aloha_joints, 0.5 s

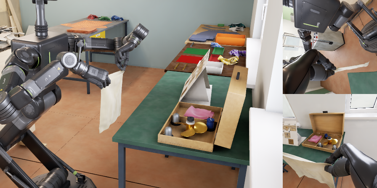R joints 49 64 -26 131 78 -67 71, 413 -162 1082, 0 67 -74, 100 0 0, 0, tips 15 37 126, 25 47 125, 8 48 126, -10 43 56, -22 42 51. L joints 83 38 -58 94 126 -93 -102, 418 84 1083, 22 -48 -85, 91 42 0, 0, tips 15 -43 125, 26 -49 125, 8 -50 126, -10 -43 56, -22 -42 51. Torso joints 282. Base. Camera 930 -1431 1556, -24 90 -36, 96 27 2
[1.444, 0.664, -1.005, 1.637, 2.203, -1.629, -1.785, 0.00, 0.015, -0.043, 0.125, 0.026, -0.049, 0.125, 0.008, -0.050, 0.126, -0.010, -0.043, 0.056, -0.022, -0.042, 0.051, 0.857, 1.117, -0.453, 2.285, 1.353, -1.165, 1.241, 0.00, 0.015, 0.037, 0.126, 0.025, 0.047, 0.125, 0.008, 0.048, 0.126, -0.010, 0.043, 0.056, -0.022, 0.042, 0.051, 0.282, 0.000, 0.000, 0.000]

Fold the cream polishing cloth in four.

[1.414, 0.675, -1.009, 1.656, 2.187, -1.615, -1.799, 0.00, 0.017, -0.063, 0.117, 0.021, -0.039, 0.121, 0.005, -0.040, 0.120, -0.010, -0.043, 0.056, -0.021, -0.041, 0.051, 0.807, 1.131, -0.456, 2.296, 1.326, -1.125, 1.235, 0.00, 0.017, 0.059, 0.118, 0.021, 0.039, 0.122, 0.005, 0.039, 0.121, -0.011, 0.043, 0.056, -0.021, 0.042, 0.051, 0.282, 0.000, 0.000, 0.000]
